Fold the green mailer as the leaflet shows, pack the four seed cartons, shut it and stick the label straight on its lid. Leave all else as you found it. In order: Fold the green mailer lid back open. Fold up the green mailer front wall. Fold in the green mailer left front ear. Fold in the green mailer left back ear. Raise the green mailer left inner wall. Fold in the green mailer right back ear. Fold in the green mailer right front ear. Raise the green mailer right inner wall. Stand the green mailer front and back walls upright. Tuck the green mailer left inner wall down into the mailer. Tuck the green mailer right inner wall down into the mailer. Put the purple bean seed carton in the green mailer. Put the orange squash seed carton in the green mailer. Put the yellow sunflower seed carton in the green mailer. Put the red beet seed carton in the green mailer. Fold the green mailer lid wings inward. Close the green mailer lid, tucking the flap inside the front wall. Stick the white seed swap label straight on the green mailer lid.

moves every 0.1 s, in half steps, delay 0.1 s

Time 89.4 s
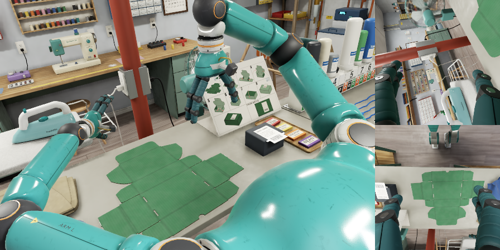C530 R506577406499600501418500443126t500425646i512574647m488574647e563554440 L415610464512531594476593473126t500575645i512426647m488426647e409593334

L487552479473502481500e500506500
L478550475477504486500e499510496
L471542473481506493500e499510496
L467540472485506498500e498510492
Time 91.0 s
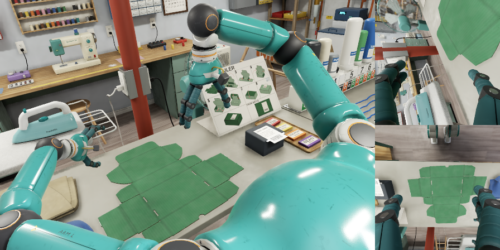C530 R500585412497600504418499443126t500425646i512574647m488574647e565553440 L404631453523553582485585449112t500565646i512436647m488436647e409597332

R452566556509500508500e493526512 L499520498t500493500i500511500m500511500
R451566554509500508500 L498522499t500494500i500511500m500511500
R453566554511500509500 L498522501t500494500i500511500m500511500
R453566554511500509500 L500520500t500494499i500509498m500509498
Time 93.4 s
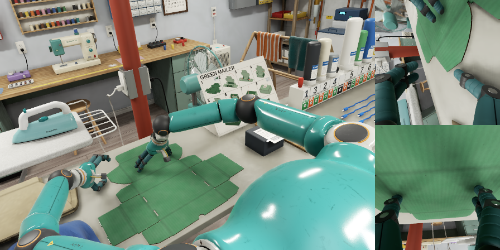C530 R448665471469588536419496442126t500425645i512574647m488574647e539599441 L403659452523553581486585449063t500538644i512457646m488457646e412614335

L501514502t500509501
R501508502500502500500 Lt500511501
Lt500512501
Lt500514501
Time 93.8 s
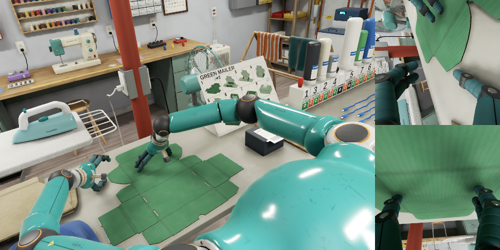C530 R448665471469588537419496442126t500425645i512574646m488574647e539599441 L403659452523553581486585448063t500537644i512457646m488457646e412614335

L502512501t500515501
R501514502 L507504504t500516501
R501518502 L513498509t500517500
R501520502 L518500511
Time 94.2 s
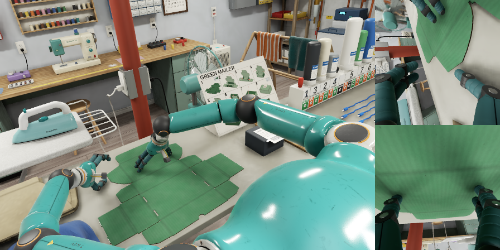C530 R448665471469588537419496442126t500425645i512575646m488574647e539599441 L404658452523553581486585449067t500542644i512457646m488457646e412614335

L518504511t500513499
Ri500499501 L514508506
L507510504t500509500
Ri500498501 L505512503499500498500t500508500
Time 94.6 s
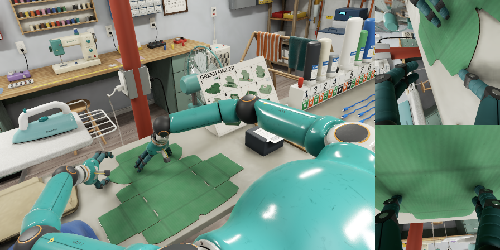C530 R448665471469588537419495442126t500425645i512575646m488574647e539599441 L406657454523553582485585449073t500548644i512457646m488457646e412613336

Lt500507500
Lt500506500
Lt500505500
Rt500501501
L507512504t500504501
Ri500498501
L508510506t500504501
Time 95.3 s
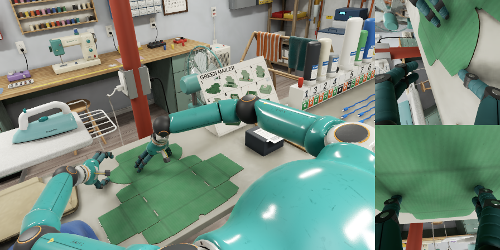C530 R448665471469588537419495442126t500424646i512575647m488574647e539599441 L406657454522553582485585449072t500547644i512457646m488457646e412613336

Ri500497501 L508510506
Rt500502500 Lt500503501
Lt500503500
Lt500502500
L508506506
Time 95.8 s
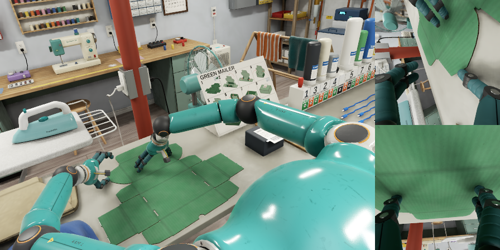C530 R448665471469588537419495442126t500424645i512575646m488574647e539600441 L406657454522554581485584448071t500546644i512457646m488457646e412612336

L508496506
L511484507t500501501
Ri500496501 L513474509t500499500
Rt500503502 L514470511t500496500
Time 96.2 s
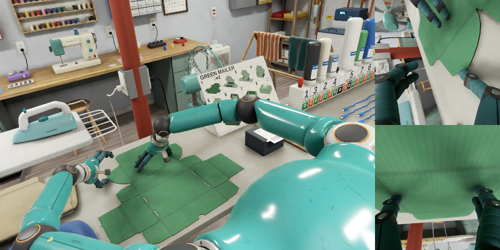C530 R448665471469588536419495442126t500424645i512575646m488574647e539599441 L407656454522554581485584448075t500550644i512457646m488457646e412612336

L518472511t500494500
Ri500496502 L521474515t500492500
L524474516t500491500e500478508
L526478517t500490500
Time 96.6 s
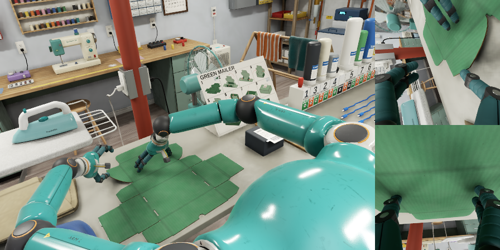C530 R448665471469588537419495442126t500424645i512574646m488574647e539599441 L408650455522554581485584448076t500550644i512457646m488457646e411608336

Rt500504502i500496502 L521488515
Rt500505502 Lt500494500
Lt500496500
Lt500499501
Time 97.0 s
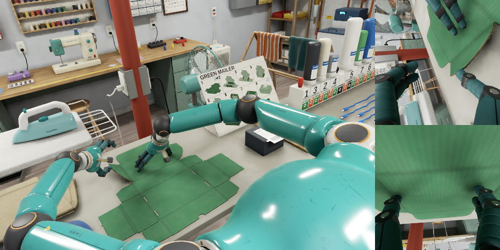C530 R448665471469588537418495442126t500424645i512575646m488574647e539599441 L411646456522554581485584448067t500541644i512457646m488457646e411604337

Ri500495502 Lt500503501
Lt500504500
hold
Rt500505502 L497502503
hold
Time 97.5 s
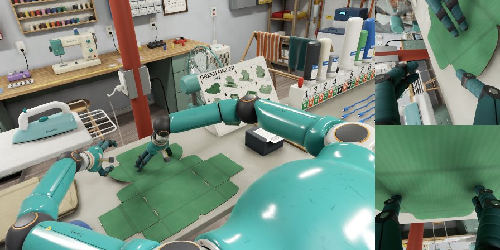C530 R448665471469588537418495442126t500424645i512575646m488574647e539599441 L412647457523553581486585449069t500543644i512457646m488457646e411605337

Ri500494502
Rt500506502 L498504501
hold
R499512498 L493502498t500509501i500491501m500491501
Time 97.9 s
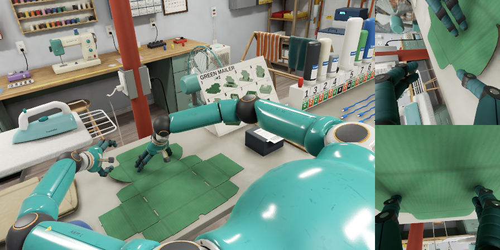C530 R448665471469588537418495442126t500424645i512575646m488574647e539599441 L411647457523553581486585449069t500544644i512457646m488457646e411605337

R499500498 L483502492t500514501i500483501m500483501
R499488498 L477502486t500525501i500476501m500476501
R499476498t500506502i500494502 L476500484t500522501i500481501m500481501
R511476482502500501500t500502500i500500501 L479500485
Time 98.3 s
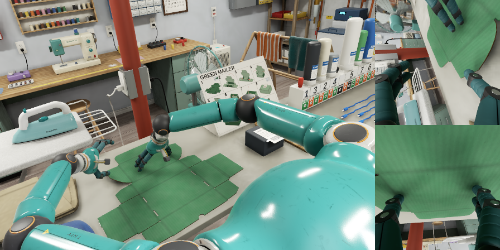C530 R448663471470588536418496442126t500429647i512570648m488574647e539599441 L408647455523553581486585449109t500563646i512437647m488437647e411606336

R534488452508498506500t500497499i500504499 L482500489504500499500i500492499m500492499
R550496431513498509500t500495499 L489502491506502498500t500505499
R556498423515500510500t500496499e555482523 L494502493506502498500t500502499
R557498416516500512500 L495500497508502498500
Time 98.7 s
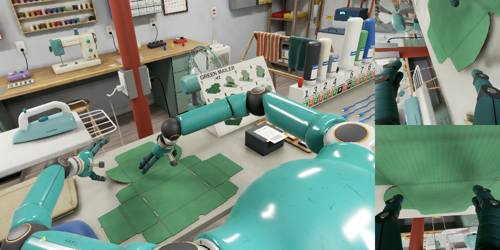C530 R456660460465583542419495441126t500426646i512573647m488574647e548596445 L405647453524551583486586451126t500575646i512427647m488427647e410608333

R558496414516498512500 L495502497510502497500
R560500413515498510500 L494502495510502497500
R557496416515500510500 L494500495510502497500
R557498416515500510500e501510502 L494500495510502497500
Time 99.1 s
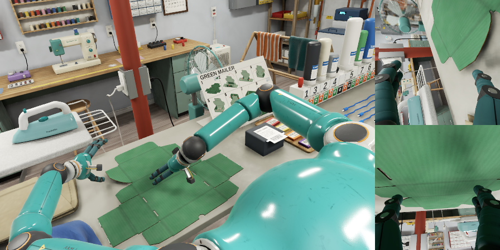C530 R468659442457574552420495440126t500425646i512574647m488574647e556595448 L404646452526545586487590457126t500575645i512426646m488426646e410612331

R557498416515498510500e489514497 L495500497510502497500
R549504427514498511500e481522493 L495500497509504495500
R529526458508500506500 L495500497509504495500
R509544487 L494502495510502497500
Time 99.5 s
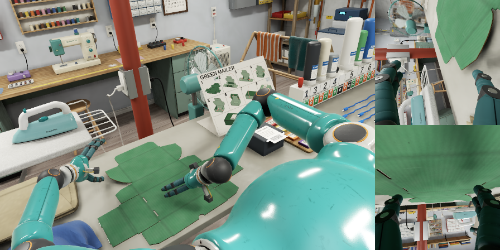C530 R479659426450564558421495439126t500425646i512574647m488574647e554598448 L403646451530538588489593464126t500575645i512426646m488426646e411616330

R500544500 L495500497510502497500
R498530501 L495500497508502498500
R502522499 L495500497510502497500
L494502495510502497500
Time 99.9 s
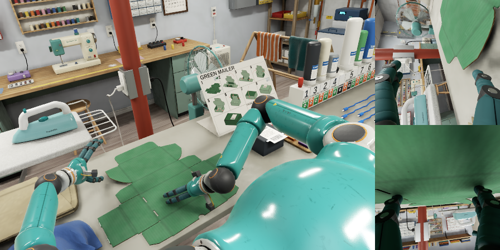C530 R480664425449563559421494439126t500425646i512574647m488574647e553604447 L402645451532531590490595471126t500575645i512426646m488426646e412620330

L493504496509502495500
L493502498509502495500
L496504499508502498500
L499504502508502498500
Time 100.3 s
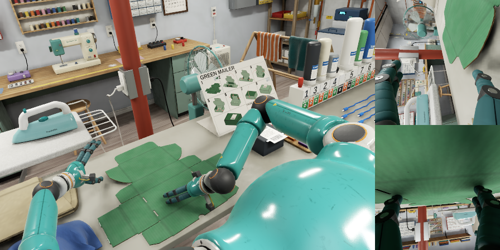C530 R479664425449563559421493439126t500425646i512574647m488574647e553604447 L401645450534524591492597478126t500575645i512426646m488426646e413624330

Ri500500499 L507518510
L513526515
L507516510
L501506504
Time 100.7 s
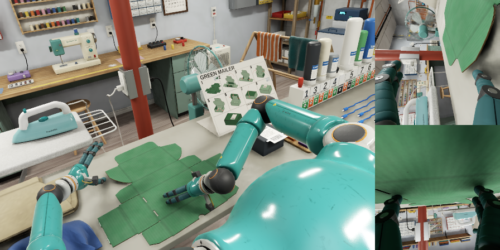C530 R479664425449563559421494439126t500425645i512574646m488574647e553604447 L403649451535521591493598480126t500575645i512426646m488426646e415628332

Ri500500501
hold
hold
L514500512
R502518499 L530500524
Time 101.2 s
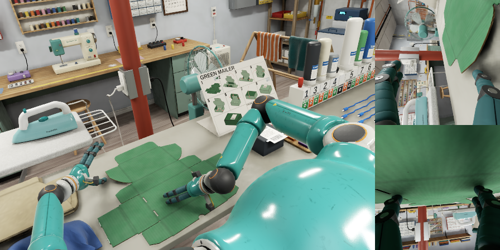C530 R479664425449563559421493439126t500425646i512574647m488574647e553604447 L403649452535521591493598480126t500575645i512426646m488426646e416628332

L538500528
L535500527
L536500529
L536500529t500500501
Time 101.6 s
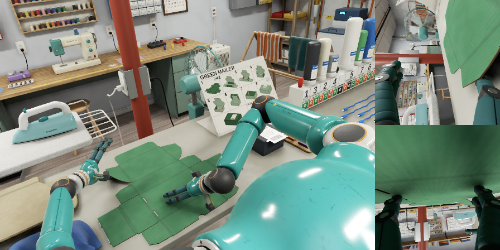C530 R479664425449563559421493439126t500425646i512574647m488574647e553604447 L411649457535521591493598480126t500575645i512426646m488426646e417629335

L538500528
L535494527500502500500
L527466527500512500500
Rt500501500 L519434523499520498500
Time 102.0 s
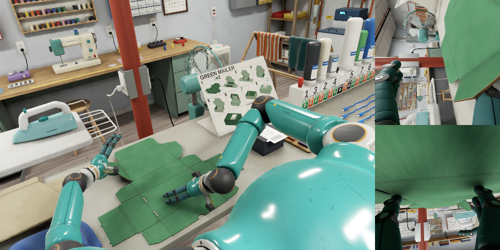C530 R479664425449563559421493439126t500424645i512574647m488574647e553604447 L418648463536522591492598480126t500577645i512426646m488426646e419629338

L520412504501524498500t500497501
Rt500503501i500499500 L526406484502522499500t500496502e479450498
L534408467502522499500t500494502
Rt500504502 L542412458501522498500
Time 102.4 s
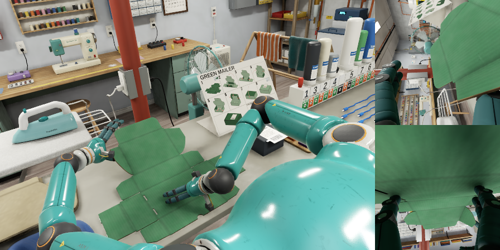C530 R479664425450563560420493440126t500422644i512574646m488574647e553604447 L423630462550522584489598482126t500579644i512426646m488426646e418620343

Rt500505502 L548422450499522498500t500493503
L552428443500524500500t500493503
Rt500506503 L556442435501524498500e477478457
L557456431501522498500
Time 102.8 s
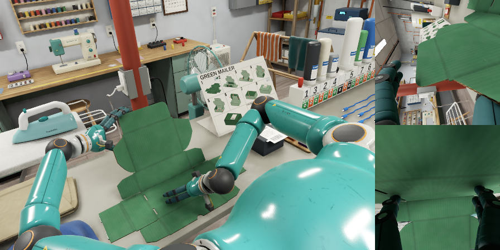C530 R479664425450563560420493440126t500423644i512575646m488574647e553604447 L434614450563522574486598484126t500574646i512426646m488426646e412613336

Rt500506503i500498501 L557470427499522498500t500497501
Rt500506502 L557482425499522498500
Rt500506502 L553502426500520500500t500499500e486504452
Rt500507502i500497502 L548520429498520501500t500500499e489508455
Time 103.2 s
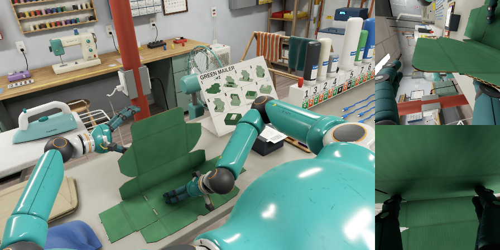C530 R480664425450563560420494440126t500424645i512575646m488574647e553604447 L447608434574521564484598486126t500572647i512426646m488426646e408611325

L543550441497520503500t500502499e497520468
Ri500496502 L536574458495520506500t500503499e503528480
L528592475492518509500t500504499e506528498
Ri500495502 L520596490491516513500t500504499e508524514
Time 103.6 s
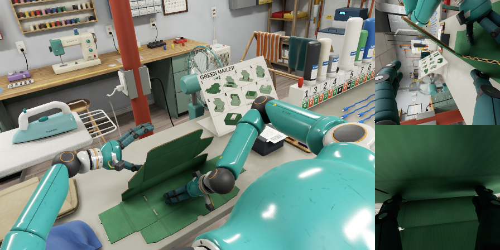C530 R480664425450563560420494440126t500425645i512576646m488574647e553604447 L456620422582526552478597486126t500572646i512426646m488426646e407615318

L511578501491514513500
Rt500506503i500494502 L504558507493510511500t500504499
L503548510495510510500
Ri500494502 L502546508495508510500t500506497
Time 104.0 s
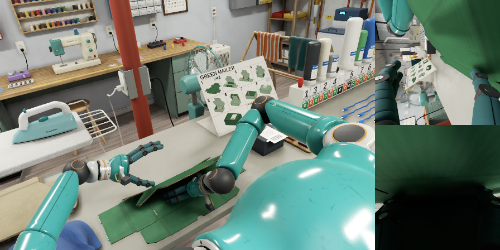C530 R480664425450563559421494440126t500425645i512576646m488574647e553604447 L458635421583535543469594484126t500570648i512426646m488426646e409619322

Ri500493502 L502536506495504506500t500510495
L502518499t500515494
Rt500506502 L500478492501494489500t500519493
Ri500492503 L496440487505486482500t500521492e486490460
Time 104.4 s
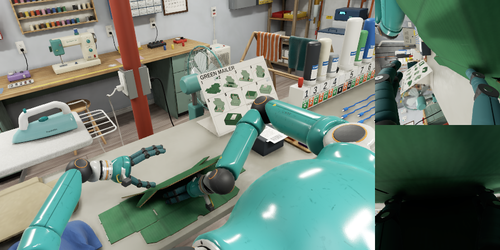C530 R480664425450563560420494440126t500425646i512576646m488574647e553604447 L458638422583539540465592485122t500566649i512426646m488426646e410619325

Rt500506502 L488416489506484479500t500517492e484478461
Ri500491504 L480406502508484483500
L473412521506484486500t500496502
R502518501t500507502i500491503 L465424537505482490500t500491505
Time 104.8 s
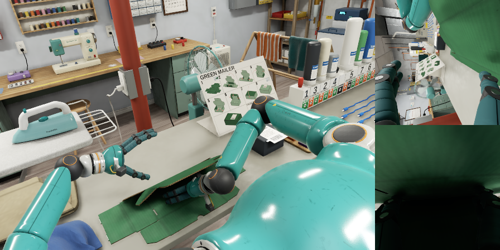C530 R479664425450563559421494439126t500424645i512575646m488574647e553604447 L456620421582526552478597487126t500585640i512426646m488426646e407616318

Rt500507502 L460442554502480493500t500491505
L454460564501480496500t500494503e505478536
L448482572501480498500e509484543
Ri500490504 L444504571502480499500t500499500e513496542
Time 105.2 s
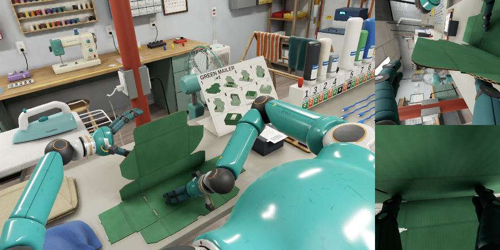C530 R479664425450563559421494439126t500424645i512576646m488574647e553604447 L446608434574521563484598486126t500575646i512426646m488426646e407611323

Rt500508503 L430518546500484500500e508500527
Ri500489504 L416520512500486500500
L408522492500488500500
Ri500488504 L404522487500490500500
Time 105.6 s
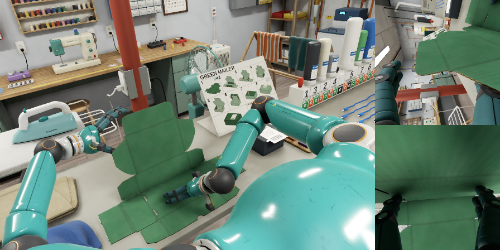C530 R480664425450563559421494440126t500425645i512576646m488574647e553604447 L430611441567521571486598485126t500575645i512426646m488426646e409611329

L406520486500490500500
Ri500488504 L412520486500492500500
L445514491500494500500
Ri500487505 L481506499
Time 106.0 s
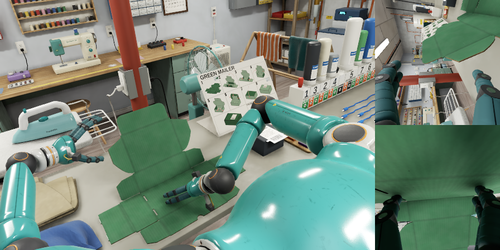C530 R479664425450563559421494439126t500424645i512575646m488574647e553604447 L411615438562521576487598484126t500575645i512426646m488426646e409612328

Rt500508504
hold
Ri500487504
Rt500508503i500487504
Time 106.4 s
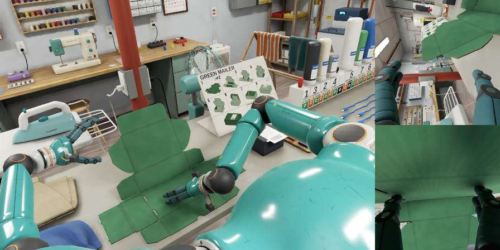C530 R479664425450563559421494439126t500424646i512575647m488574647e553604447 L410615438562521576487598484126t500575645i512426646m488426646e409612328

L501502502
Rt500509503i500486504 L501502504
hold
hold
Rt500509502
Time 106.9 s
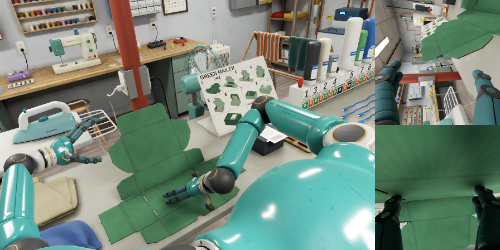C530 R479664425450563559421494439126t500424646i512575646m488574647e553604447 L410615438562521576487598484126t500575645i512426646m488426646e409612328

hold
R502512501 L507502481495502504500t500491500i500509500m500509500
R502500501t500509503i500485505 L522504448487504512500t500488500i500512500m500512500
R502488499 L534506423480504516500t500489500i500512500m500512500
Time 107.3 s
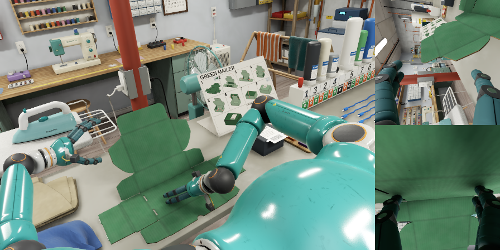C530 R480664425450563559421494439126t500427645i512574646m488574647e553604447 L412616435562524575485597481121t500570646i512431647m488431647e408612327

R501478502t500503502 L539504413478506519500t500492500i500511500m500511500e478460413
R488466514496500495500t500495499i500499500 L539506415478506519500t500493500i500511500m500511500e484452419
R469454536491502490500t500493498i500509497 L538508416478506519500t500494500i500511500m500511500e490450426
R455446553488506487500i500511496 L537510428477502515500t500494500i500511500m500511500
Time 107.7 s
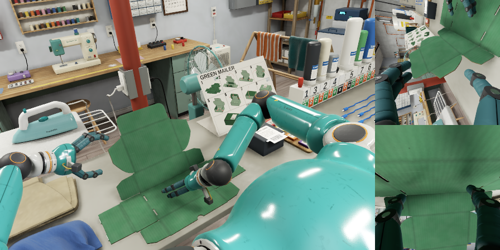C530 R478658427452566557421495439122t500429647i512563650m488574647e554600448 L420617416559544567470590467095t500558646i512446647m488446647e404604308

R450442557486506488500i500509497e500444500 L538514451479494513500t500493500i500511496m500511496
R448444557483504486500e494446495 L537522470478486511500t500492499i500512491m500512491
R451444558483504486500 L537524483478480511500t500492499i500513485m500513485
R451442558486506488500 L536524489478476511500t500491497i500510488m500510488
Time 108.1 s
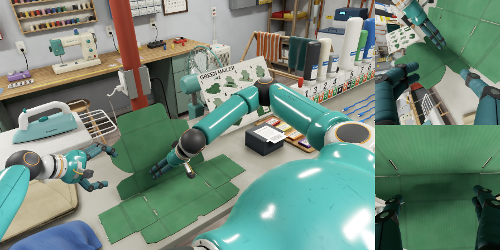C530 R467646440462577552418498443126t500426646i512573647m488574647e553588448 L428621406549560563465580450071t500550646i512462641m488462641e404595296

R450446557486506488500 L536528489478476509500t500491493i500504493m500504493
R457458550488504489500i500501500 L535524490478476509500t500491490i500502497m500502497
R467482543494502493500 L536526489478476509500t500490487
R477504534498500499500 L536526489478476509500t500490496i500503499m500503499
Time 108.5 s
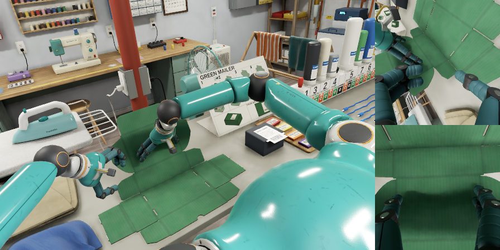C530 R458636451471584545416500446126t500425646i512574647m488574647e548582445 L435627404533574559470567432052t500538637i512469631m488469631e404589295

R481514528 L536526489478476511500t500502501i500499500m500499500
R483520528 L536526489478476511500t500500498i500499500m500499500
R483522528 L535526490479476508500t500499498i500502499m500502499
R487516520 L535526492479474508500t500493498i500506499m500506499
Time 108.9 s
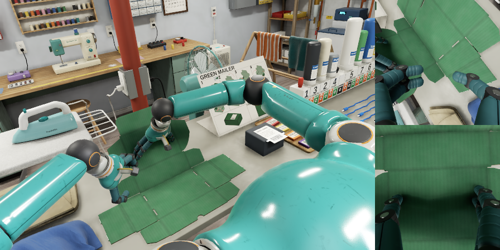C530 R453639458472585545416500446126t500425646i512574647m488574647e545585443 L443633401516585551479553418047t500534633i512469630m488469630e404587302

L537528491481472508500t500499497i500499500m500499500
R499502502 L541528490485472505500
L544530487487470500500t500502498
L544530487491468497500
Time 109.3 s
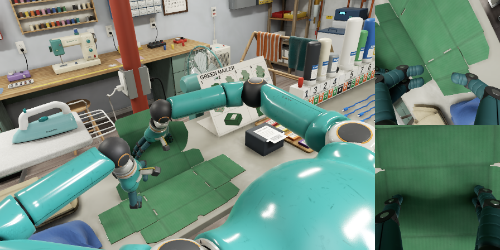C530 R452641460471585545416500446126t500425646i512574647m488574647e543586443 L451639399503591542495542409045t500532629i512470630m488470630e404588313

L542530487493466498500
L542530487493466498500
L544532487491466498500
L545530489491466498500e519514563
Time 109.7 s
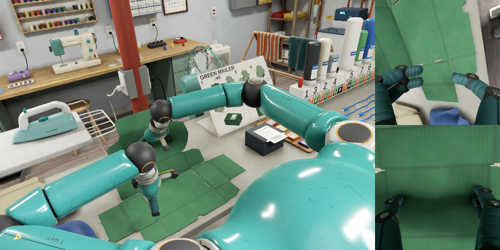C530 R452641460471585545416500446126t500425646i512574647m488574647e543586443 L460645396494593537519537409046t500532629i512469630m488469630e406592324

L545530489493468498500e525514563
L545530489493468498500
L544530487491466498500
L542532487491466498500
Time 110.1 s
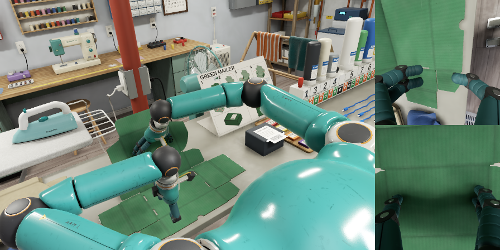C530 R452641460471585545416500446126t500425646i512574647m488574647e543586443 L470652393487595529541532415046t500532629i512469630m488469630e411596338

L541532490493470498500
L533540490498476501500
L516548491505488503500
R499504502 L506542492506498505500
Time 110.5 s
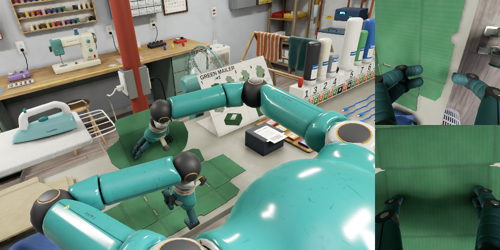C530 R452641460471585545416500446126t500425646i512574647m488574647e543586443 L477660391482596523558530424046t500532629i512469630m488469630e418602349

R494512508
R492518515 L500504500
R491518517
R490518515
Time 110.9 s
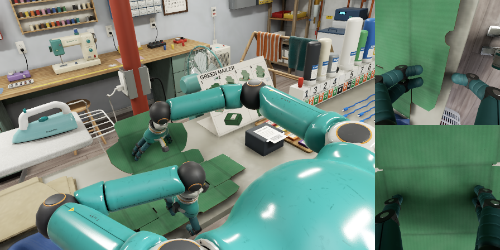C530 R451643462471585545416500446126t500425646i512574647m488574647e543588443 L478664390480595525557532424046t500532629i512469630m488469630e419606350

R489520514 L500500500
R493514511e493502496
R497506505
hold
